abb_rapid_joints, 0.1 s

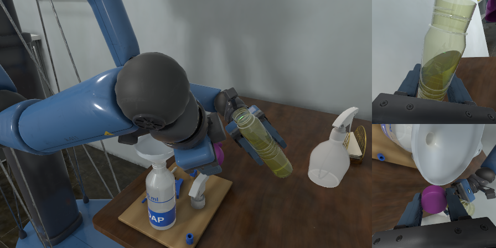R joints -5 26 88 42 -105 -15, 579 -30 188, 1 65 -76, -57 63 53, 46. L joints 7 12 75 87 -51 51, 661 108 145, 71 -70 -9, -59 -52 -62, 51. Torso joints 645. Base. Camera 721 -364 444, -44 77 -47, 87 49 0
T_ROB_R: MoveAbsJ [-4.5,26.1,88.4,42.3,-104.7,-15.0], vmax, fine, tool0;
T_ROB_R: g_MoveTo 46.5;
T_ROB_L: MoveAbsJ [6.5,11.8,74.7,86.6,-50.9,50.6], vmax, fine, tool0;
T_ROB_L: g_MoveTo 50.7;
Set_torso [645.2];
Set_base [0.0,0.0,0.0];

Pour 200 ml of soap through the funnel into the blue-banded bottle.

T_ROB_R: MoveAbsJ [-1.4,25.2,85.5,47.0,-103.7,-6.1], vmax, fine, tool0;
T_ROB_R: g_MoveTo 37.4;
T_ROB_L: MoveAbsJ [6.3,11.5,74.8,87.4,-50.7,49.7], vmax, fine, tool0;
T_ROB_L: g_MoveTo 42.3;
Set_base [-0.1,-0.2,0.0];
